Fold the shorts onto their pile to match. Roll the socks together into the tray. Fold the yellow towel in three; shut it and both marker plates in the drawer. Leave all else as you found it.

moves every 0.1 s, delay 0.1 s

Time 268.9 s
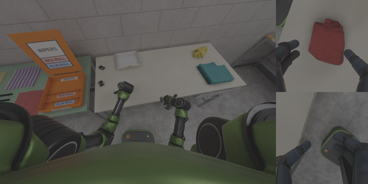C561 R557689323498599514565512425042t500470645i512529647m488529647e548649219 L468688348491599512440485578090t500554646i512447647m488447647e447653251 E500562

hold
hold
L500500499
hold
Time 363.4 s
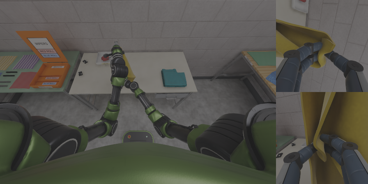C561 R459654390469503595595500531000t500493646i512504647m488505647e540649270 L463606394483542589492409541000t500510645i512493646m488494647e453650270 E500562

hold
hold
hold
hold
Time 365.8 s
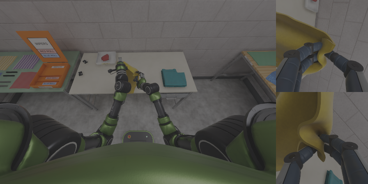C561 R503654376477516596557422527000t500494646i512504647m488504647e555653249 L469627377486547587492412547000t500510645i512493646m488494647e446653249 E500562

R533505487499497479500 L508534485496502500500
R531506487499497479500 L508536485496502500500
R529506487499497479500 L508537486496501499500
R526507487500497479500 L508539486496502499500
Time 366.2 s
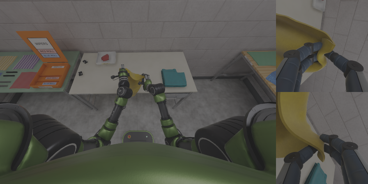C561 R514656372478522595534410529000t500494646i512504647m488504647e556653245 L472640372488552585493414551000t500510645i512493646m488494647e443653242 E500562

R523508487500497479500 L507538486496502499500
R519508487500497479500 L505538486496502500500
R515508487499497479500 L504537486497501500500
R510509487498498482500 L502536486496501500500
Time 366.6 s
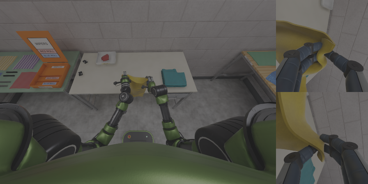C561 R522660368480528594508405530000t500494646i512504647m488504647e557653242 L474654367490556582493417555000t500510645i512493646m488494647e440653237 E500562

R506511487497498485500 L501535487496501499500
R503514488496499490500 L500533487495501499500
R501517488494500495500 L500533488494501499500
R501521488493501498500 L500531488493501500500
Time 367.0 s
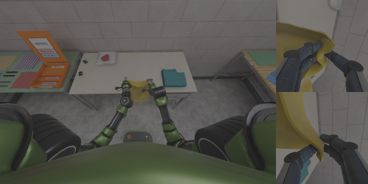C561 R524665364483535592494406535000t500495645i512504647m488504647e558653240 L475667363491560579493420560000t500510645i512493646m488494647e438652234 E500562

R501525488492501499500 L500531488493501500500
R501529489492501498500 L500530489494501500500
R500531489493501499500 L500530489494500499500
R500532489493501499500 L499529490494500499500
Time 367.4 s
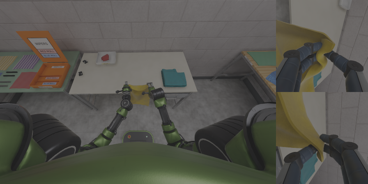C561 R524675360485544589493410543000t500495645i512504647m488504647e559653239 L475678359492566574493425566000t500510645i512493646m488494647e437652232 E500562

R500533489493501499500 L499529489494500499500
R500533490493501499500i500474484 L499528490495501499500
R500534490494501499500 L499528490495501499500
R500534490494501499500 L499527490495501500500
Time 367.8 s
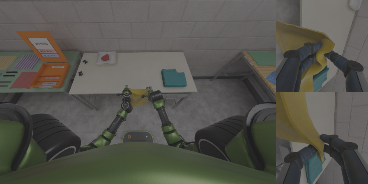C561 R524687357487551585493414551000t500495645i512504647m488504647e559653237 L474689356493571570493430571000t500510645i512493646m488494647e436652231 E500562

R500532491494500499500 L499526491495500500500
R500522493496500499500 L499518493
hold
hold
